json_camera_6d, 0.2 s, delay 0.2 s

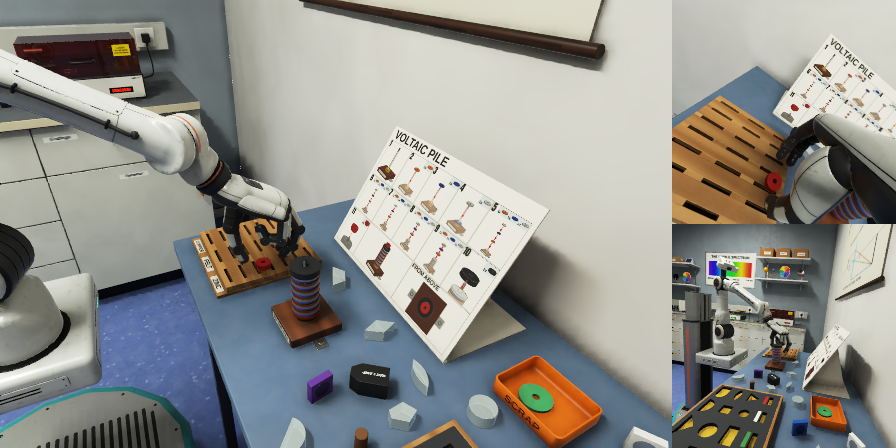R -150 55 891, -2 86 51, 91 -20 36, 59, tips 21 26 177, 34 106 178, 9 107 178, -14 57 94, -30 55 84. Camera 576, 2 -86 -52
{"arm": {"position": [-0.150, 0.055, 0.891], "rotation": [-0.408, -0.475, 0.780, 0.913, -0.196, 0.358], "gripper": 0.059, "thumb": [0.021, 0.026, 0.177], "index": [0.034, 0.106, 0.178], "middle": [0.009, 0.107, 0.178], "ring": [-0.014, 0.057, 0.094], "little": [-0.030, 0.055, 0.084]}}

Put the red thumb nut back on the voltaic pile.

{"arm": {"position": [-0.153, 0.071, 0.899], "rotation": [-0.407, -0.476, 0.780, 0.913, -0.195, 0.358], "gripper": 0.043, "thumb": [0.022, 0.034, 0.177], "index": [0.034, 0.097, 0.178], "middle": [0.009, 0.097, 0.178], "ring": [-0.014, 0.057, 0.093], "little": [-0.030, 0.055, 0.084]}}
